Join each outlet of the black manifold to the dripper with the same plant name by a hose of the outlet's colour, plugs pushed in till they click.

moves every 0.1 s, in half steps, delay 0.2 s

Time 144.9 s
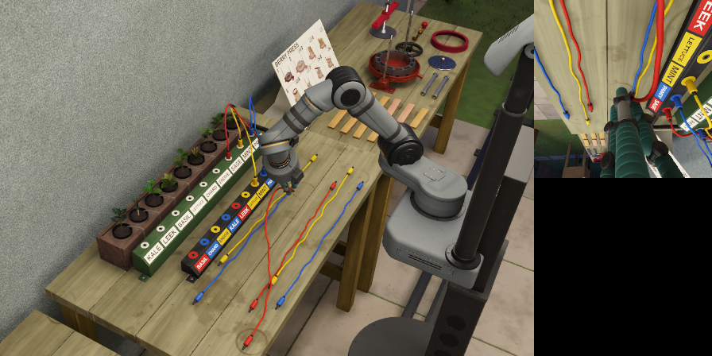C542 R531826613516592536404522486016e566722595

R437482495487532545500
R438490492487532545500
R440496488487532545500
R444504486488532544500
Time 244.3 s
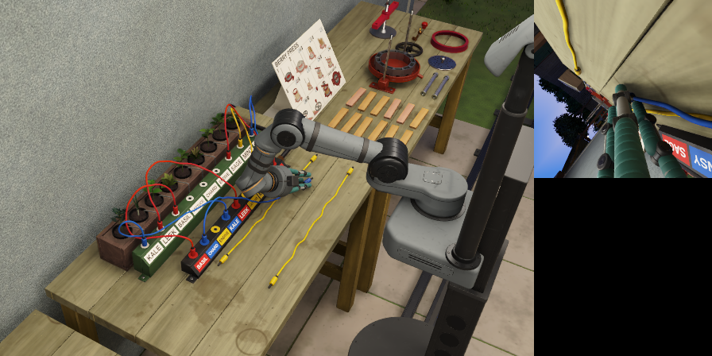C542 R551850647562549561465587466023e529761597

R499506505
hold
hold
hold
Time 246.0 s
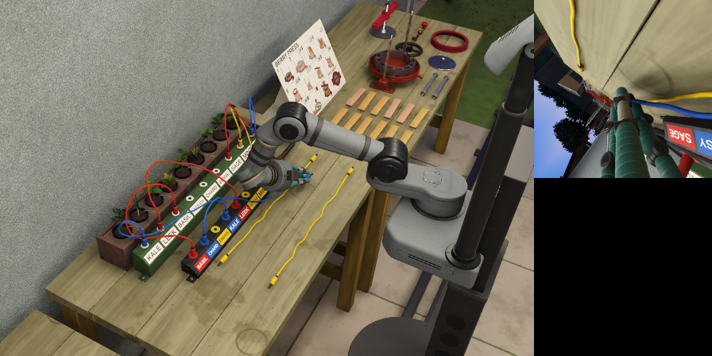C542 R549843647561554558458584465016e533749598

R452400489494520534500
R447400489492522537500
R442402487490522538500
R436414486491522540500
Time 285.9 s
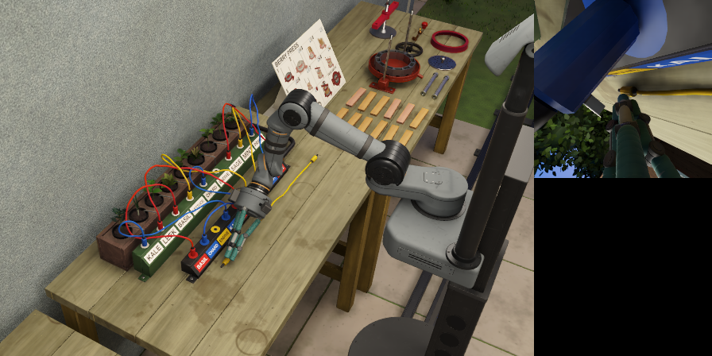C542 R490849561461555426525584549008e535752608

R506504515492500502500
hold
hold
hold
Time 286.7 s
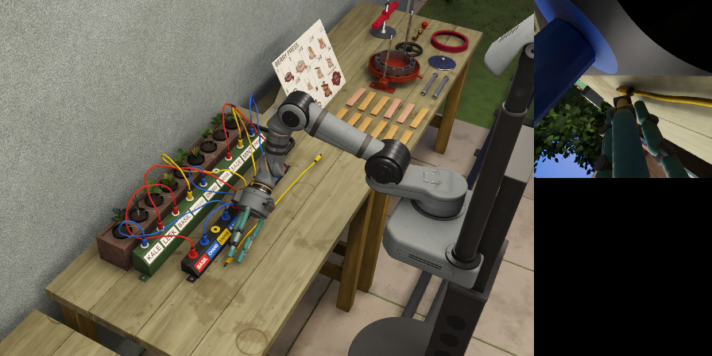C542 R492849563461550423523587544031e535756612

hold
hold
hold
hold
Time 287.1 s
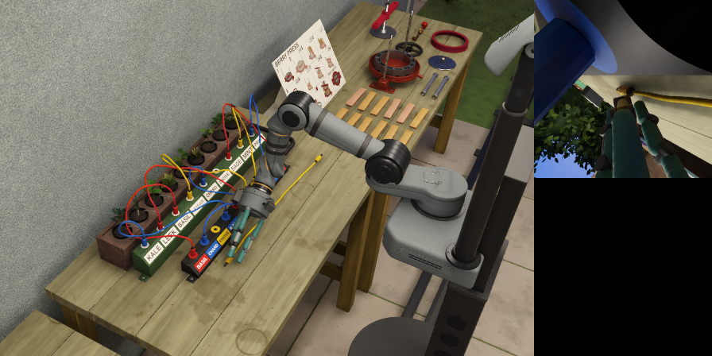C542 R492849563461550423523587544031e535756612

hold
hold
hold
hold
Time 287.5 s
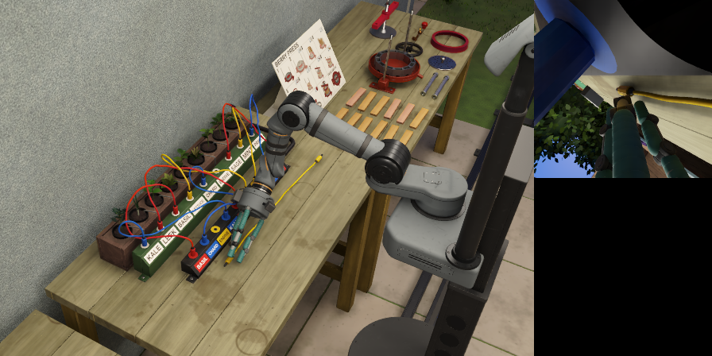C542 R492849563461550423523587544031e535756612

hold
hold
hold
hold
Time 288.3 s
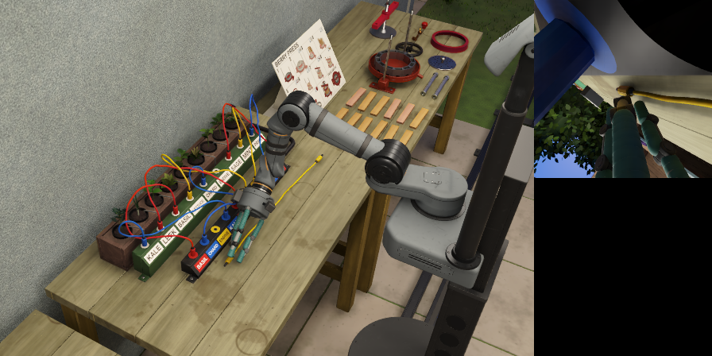C542 R492849563461550423523587544032e536756612

R514484529
R514482531
R514484529
R510486522
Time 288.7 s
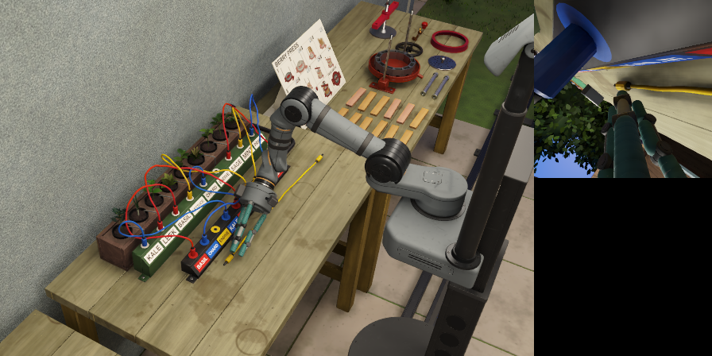C542 R494846568461550423523587545025e539753617

R507490517
hold
hold
hold
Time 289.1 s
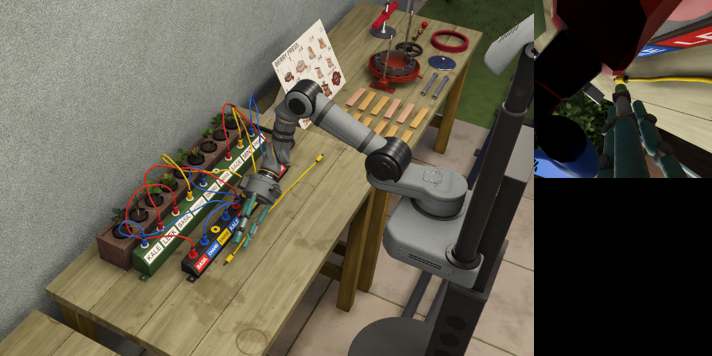C542 R497844573461550423523587544026e541751620

hold
R497502495
R491506489499502503500
R484512479495504503500
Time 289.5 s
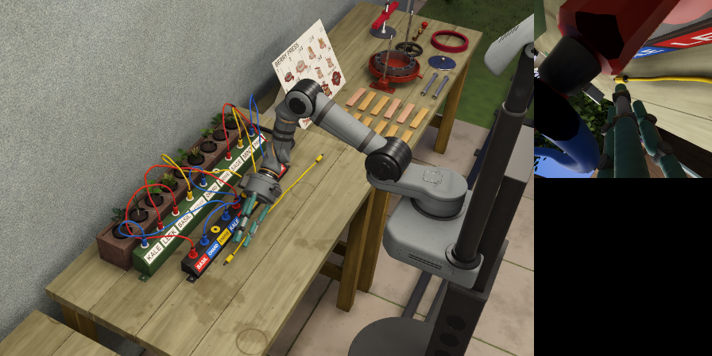C542 R496844572461550423523587544026e541751619

R479516475493506504500
R480518477493506504500
R482518480495506503500
R488518486
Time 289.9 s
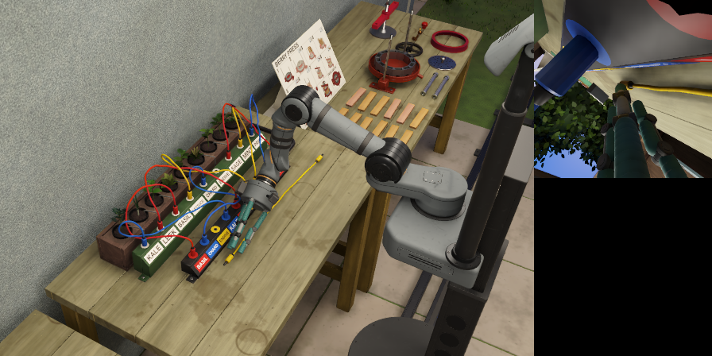C542 R492847567457545422522589540026e537757617

R495516491
R497512495
R498508497500500500480
R498508497
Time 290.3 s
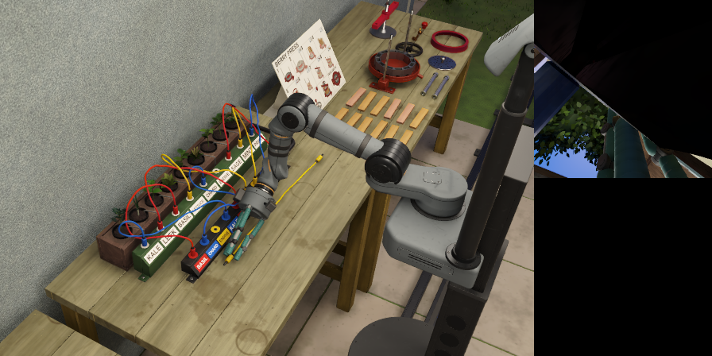C542 R491850565456544422522590538026e536761616

R498510497
hold
hold
hold
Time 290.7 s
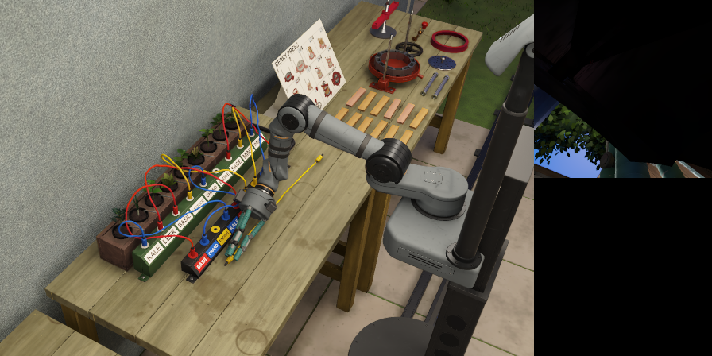C542 R491851565456544422522590538017e535761616

hold
hold
hold
hold
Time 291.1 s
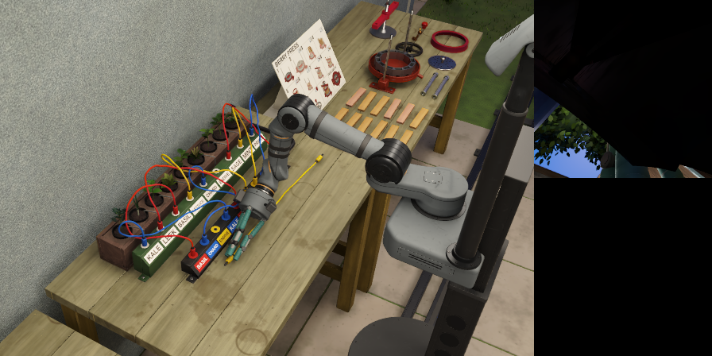C542 R491851565456544422522590538016e535761616

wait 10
R496498498503500501500
R495490499505498501500
R497476499510494501500
R499466503515490503500
R501456506523486503500
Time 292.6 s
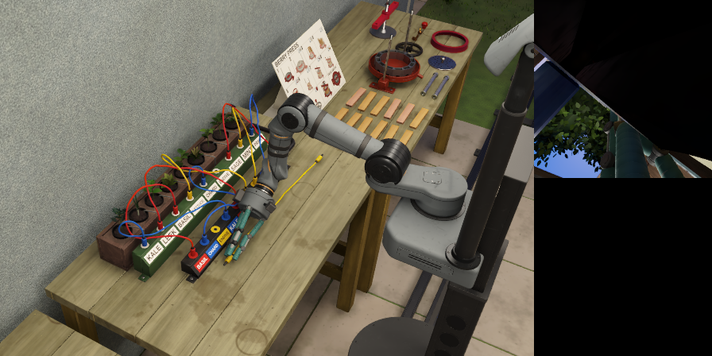C542 R490849565456546423521589541016e536757614

R501452509528482505500
R503454512535478505500
R504456514541474506500
R504458514543474507500
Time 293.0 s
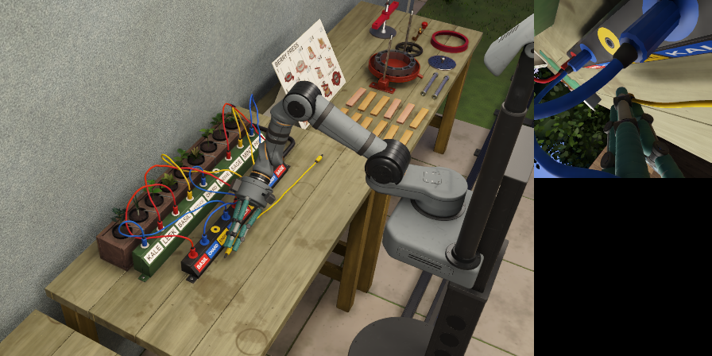C542 R490840567463559428512580559016e541740607

R504460514544474509500
R505462516546472508500
R506464515545472506500
R503466512545472506500
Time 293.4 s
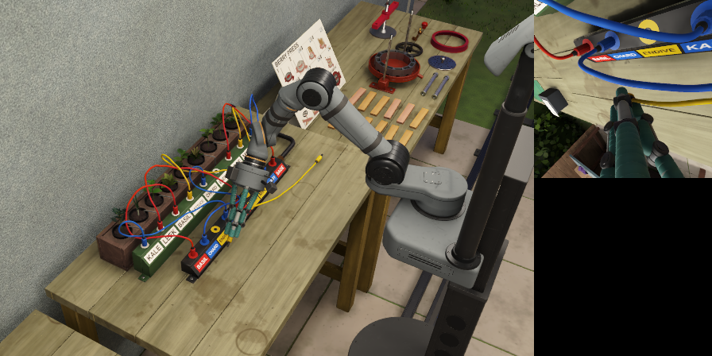C542 R491830570472579445494556583016e549726596

R502470511548472507500
R498478513548472507500
R494484513548474507500
R487490514548474507500
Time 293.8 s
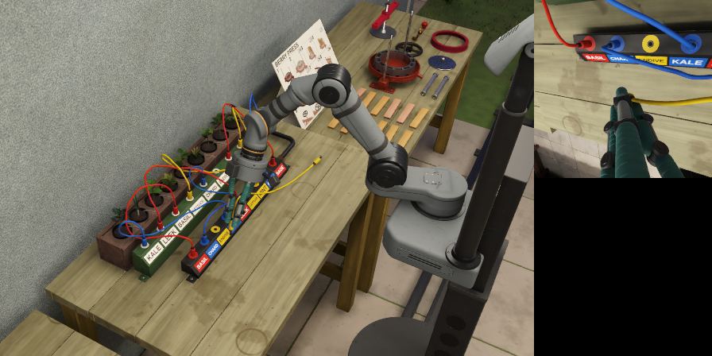C542 R492823573476592470473523593016e556718584

R483496514548472507500
R481502515548472507500
R481506515548474507500
R483510514546474508500
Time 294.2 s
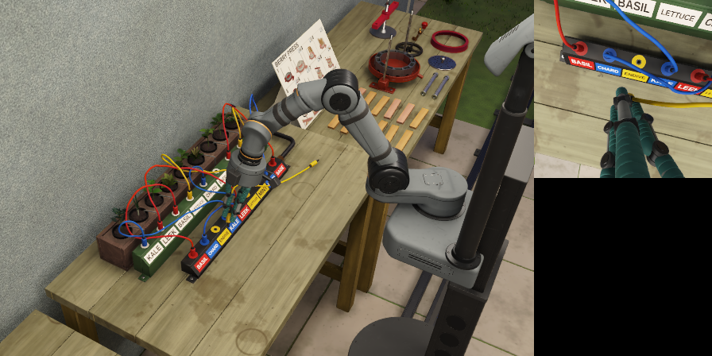C542 R489821576474596498453489588016e557717572

R485516513543476507500
R483524514538480506500
R482532513530484504500
R485536511520488502500
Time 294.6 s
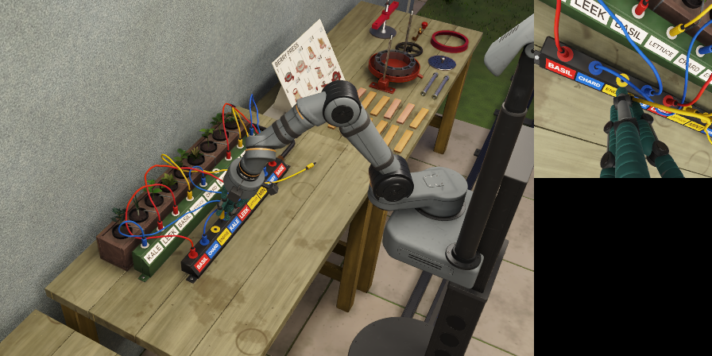C542 R485823579466591523440460569016e555719561

R492534509513494502500
R495528507
R496522505
hold
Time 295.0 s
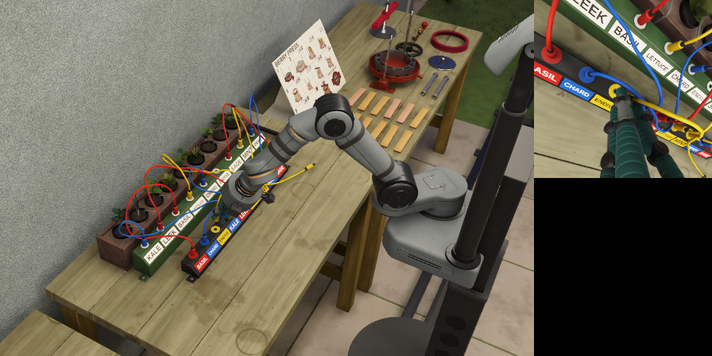C542 R482830582462587533436450558016e550724557

hold
hold
hold
R500502500
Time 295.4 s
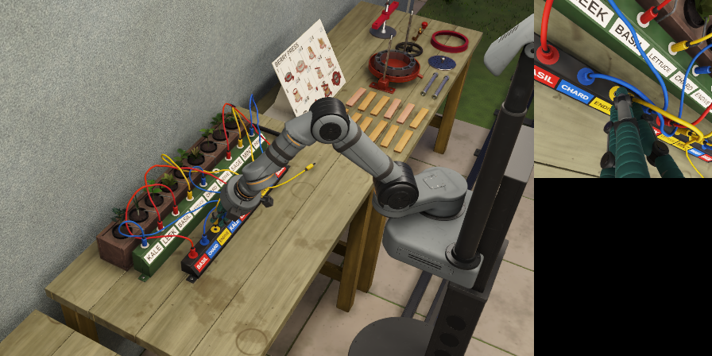C542 R481832582462587533436450558016e549725557

hold
hold
hold
hold
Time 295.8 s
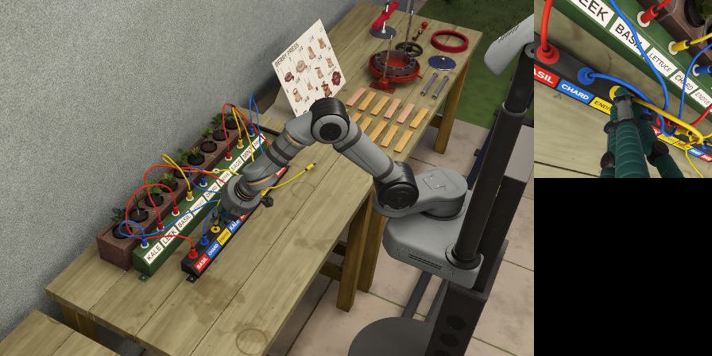C542 R481832582462587533436450558016e549725557

hold
hold
R498508504502500499500
R497516506
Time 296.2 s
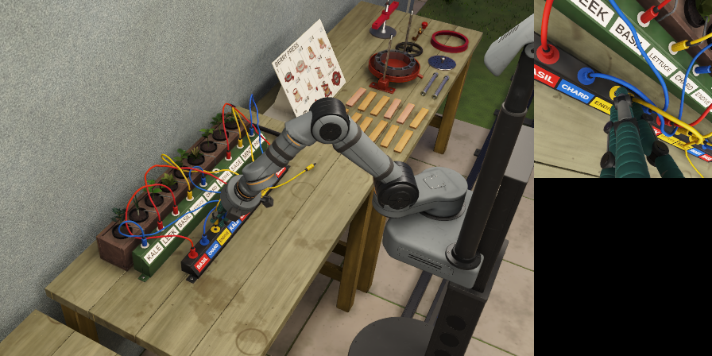C542 R481832582462587533436450558016e549725557

R499518505
R498512501
R502508499
R500508500
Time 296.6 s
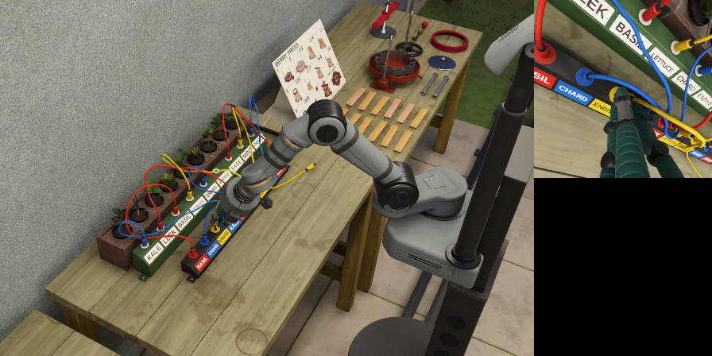C542 R481835583463587533436450558016e547727557

R501510502
R500508500
R500508500
hold
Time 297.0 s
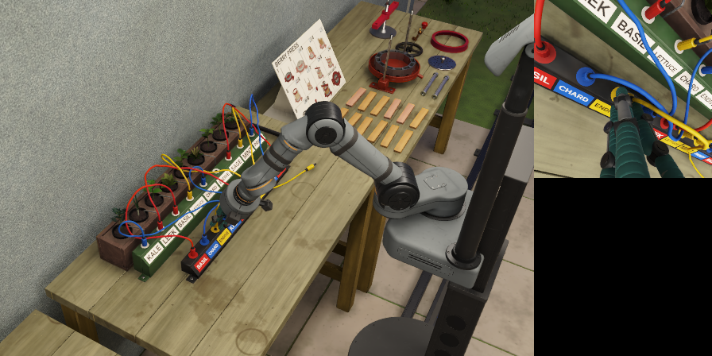C542 R481836583462586534436450558016e547728557

hold
R501522502498500497500
R504536502497500495500
R505542504496500493500
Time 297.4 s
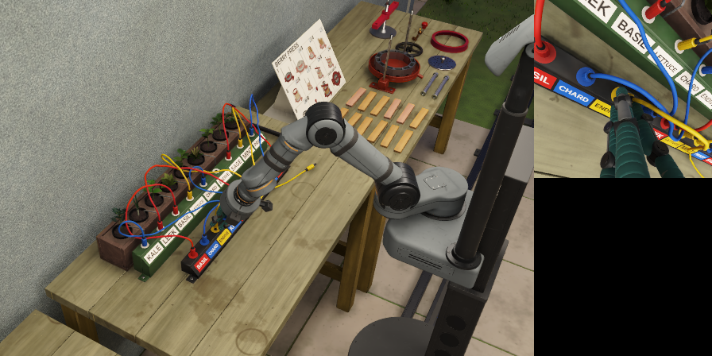C542 R481837583462586534436449558016e546728557

R506546503497500490500
R505548504
R505546504
R506540503495500491500
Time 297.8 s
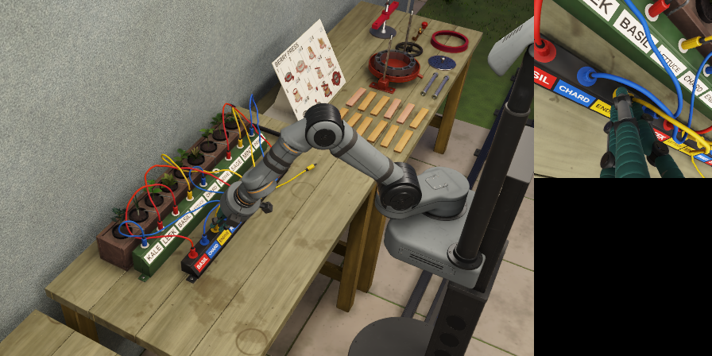C542 R481839583463587534435450558017e545730557

hold
hold
hold
hold
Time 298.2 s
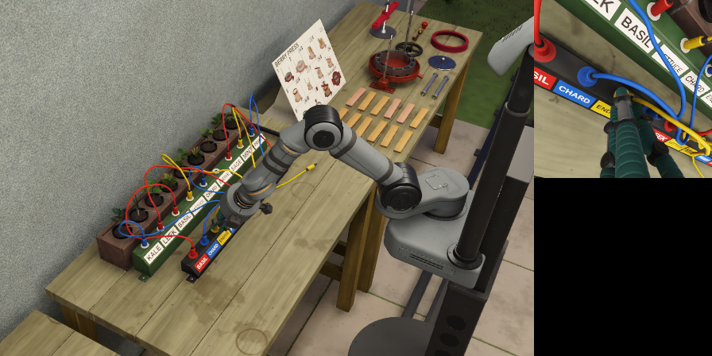C542 R481839583462586534436450557016e545730557

hold
hold
hold
hold
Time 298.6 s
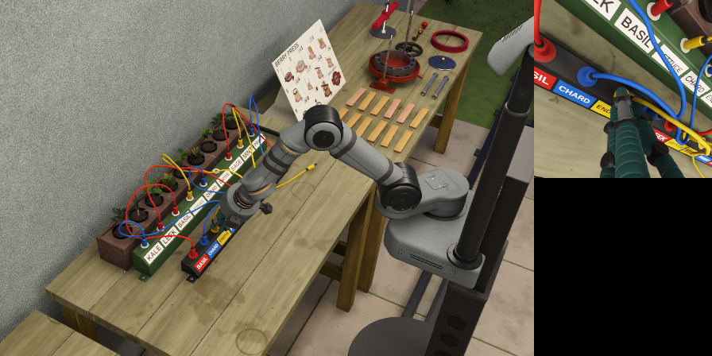C542 R481839583462586534436450557016e545730557

hold
R504522502497500495500
R503508501499500498500
R500502500500500500500
R501498502500500500511
hold
